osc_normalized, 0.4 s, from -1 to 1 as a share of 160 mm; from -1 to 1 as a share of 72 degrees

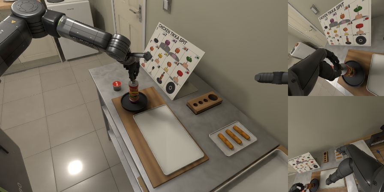R 505 -259 504, 28 77 -57, 81 -51 -29, 96, tips 15 -12 123, 21 106 124, 4 106 125, -13 107 122, -28 104 102. L 547 245 194, 0 1 -100, -81 -58 0, 24, tips 16 -27 124, 23 -65 125, 6 -66 125, -10 -40 61, -21 -39 55. Camera 189 -271 675, 45 55 -70, 78 -62 2

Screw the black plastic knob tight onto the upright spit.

[0.002, 0.006, 0.000, 0.000, 0.000, 0.000, -1.00, 0.000, 0.000, 0.000, 0.000, 0.000, 0.000, 0.000, 0.000, 0.000, 0.000, 0.000, 0.000, 0.000, 0.000, 0.000, -0.002, -0.001, -0.001, -0.004, 0.001, -0.564, 0.83, 0.001, -0.007, -0.007, 0.000, 0.000, 0.000, 0.000, 0.007, -0.006, 0.001, -0.005, -0.026, -0.005, -0.007, -0.016]
